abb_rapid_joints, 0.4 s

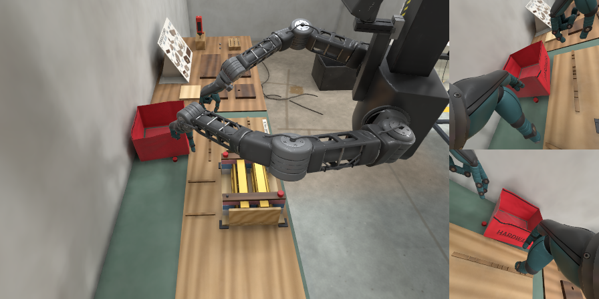R joints 103 14 -108 73 74 -58 62, 679 -3 969, 0 0 -100, 100 10 0, 21, tips 15 22 124, 15 72 125, 6 44 74, -10 40 66. L joints 101 39 -108 68 107 -46 -9, 710 223 963, 0 0 -100, -83 56 0, 96, tips 15 13 123, 24 -106 124, 6 -106 125, -10 -40 66. Torso joints 282. Base. Camera 327 932 1698, 21 -68 -70, -96 -28 -1
T_ROB_R: MoveAbsJ [103.1,14.0,-108.4,73.2,74.1,-58.5,62.0], vmax, fine, tool0;
T_ROB_R: g_MoveTo 20.8;
T_ROB_R: Set_thumb [15.4,21.9,124.5];
T_ROB_R: Set_index [15.2,71.7,125.2];
T_ROB_R: Set_middle [6.4,43.8,73.9];
T_ROB_R: Set_ring [-10.2,40.4,65.7];
T_ROB_L: MoveAbsJ [100.5,38.7,-107.7,68.3,107.2,-46.1,-8.7], vmax, fine, tool0;
T_ROB_L: g_MoveTo 96.0;
T_ROB_L: Set_thumb [15.4,13.0,122.7];
T_ROB_L: Set_index [23.7,-105.8,124.3];
T_ROB_L: Set_middle [6.4,-106.2,125.2];
T_ROB_L: Set_ring [-10.2,-40.1,66.4];
Set_torso [281.8];
Set_base [0.0,0.0,0.0];

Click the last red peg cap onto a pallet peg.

T_ROB_R: Set_thumb [15.5,21.6,124.4];
T_ROB_R: Set_index [14.8,71.8,125.0];
T_ROB_R: Set_middle [6.3,44.1,73.6];
T_ROB_R: Set_ring [-10.1,40.4,65.8];
T_ROB_L: MoveAbsJ [100.6,38.7,-107.8,68.3,107.2,-46.1,-8.7], vmax, fine, tool0;
T_ROB_L: Set_thumb [14.9,12.1,122.3];
T_ROB_L: Set_index [23.8,-106.1,124.4];
T_ROB_L: Set_middle [6.3,-105.9,124.9];
T_ROB_L: Set_ring [-10.3,-40.6,66.8];
Set_base [0.0,0.1,-9.8];
